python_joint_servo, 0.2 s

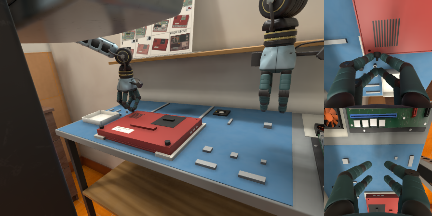R joints 100 61 -125 125 -102 65 65, 368 -227 927, 0 0 -100, -100 0 0, 26, tips 19 -21 131, 19 21 131, -19 21 131, -19 -21 131. L joints 86 64 -120 109 -109 63 -133, 402 320 861, 1 10 -99, -100 8 0, 10, tips 18 11 130, 19 -15 131, -19 -5 130, -19 6 130. Torso joints 781. Base. Camera -114 -250 1073, 76 57 -30, 57 -81 -11
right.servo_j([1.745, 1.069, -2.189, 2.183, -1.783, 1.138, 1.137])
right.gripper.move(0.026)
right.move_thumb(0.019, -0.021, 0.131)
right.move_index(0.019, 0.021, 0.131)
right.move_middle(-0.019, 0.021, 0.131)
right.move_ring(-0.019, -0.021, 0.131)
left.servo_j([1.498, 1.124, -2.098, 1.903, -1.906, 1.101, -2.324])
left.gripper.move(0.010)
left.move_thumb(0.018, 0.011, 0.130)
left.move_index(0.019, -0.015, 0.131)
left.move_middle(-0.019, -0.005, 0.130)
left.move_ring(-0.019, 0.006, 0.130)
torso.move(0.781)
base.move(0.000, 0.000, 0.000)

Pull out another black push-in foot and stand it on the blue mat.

right.servo_j([1.745, 1.067, -2.189, 2.183, -1.784, 1.139, 1.138])
left.servo_j([1.435, 1.372, -2.082, 1.975, -1.665, 0.875, -2.589])
left.gripper.move(0.000)
left.move_thumb(0.018, -0.001, 0.125)
left.move_index(0.019, 0.005, 0.122)
left.move_middle(-0.019, 0.012, 0.120)
left.move_ring(-0.019, -0.011, 0.121)
